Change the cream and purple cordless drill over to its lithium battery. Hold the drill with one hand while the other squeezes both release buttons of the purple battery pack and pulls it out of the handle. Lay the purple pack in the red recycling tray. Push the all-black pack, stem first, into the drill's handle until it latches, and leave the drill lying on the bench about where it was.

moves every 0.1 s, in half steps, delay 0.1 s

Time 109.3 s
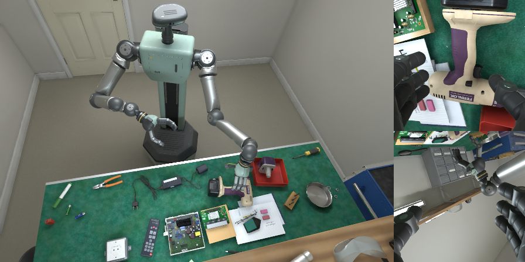C556 R482741404583526451554480582091t500444645i523554647m500553647r477553647e372762478 L576783360492596475511526596074t500547645i523452647m500454647r477454647e549754447

L499474504
hold
L499496504
hold
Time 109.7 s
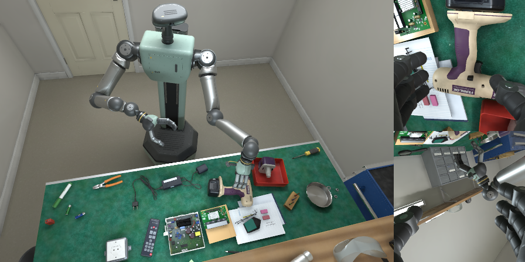C556 R482741404583526451554480582091t500444645i523554647m500553647r477553647e372762478 L576780360492597475511526596075t500547645i523453647m500454647r477454647e549753446

hold
hold
hold
hold
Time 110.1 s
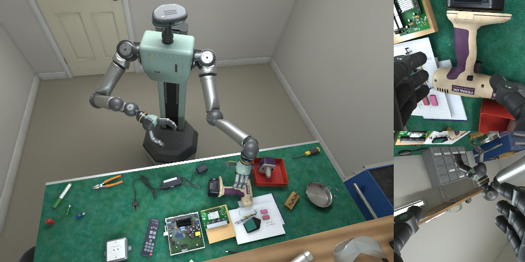C556 R482741404583526451554480582091t500444645i523554647m500553647r477553647e372762478 L575780360492597475511526596075t500547645i523453647m500454647r477454647e548753446

hold
hold
hold
hold
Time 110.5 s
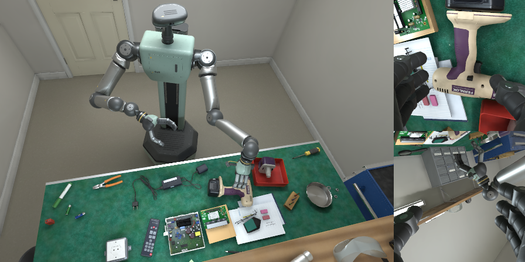C556 R482741404583526451554480582091t500444645i523554647m500553647r477553647e372762478 L575780360492597475511526596075t500547645i523453647m500454647r477454647e548753446

done
